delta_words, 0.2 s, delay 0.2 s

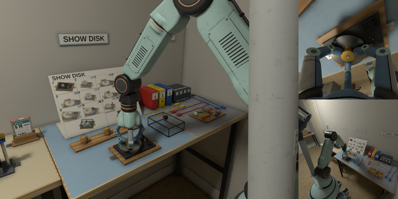R -75 427 647, 0 100 1, 93 0 -36, 29, tips 0 -23 132, 20 11 132, -20 10 132. Base. Camera 464, 0 35 94, 100 0 0

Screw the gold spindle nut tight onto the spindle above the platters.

R up 1 ccw 34 open 7t500497500i503501500m497502500 B500500500
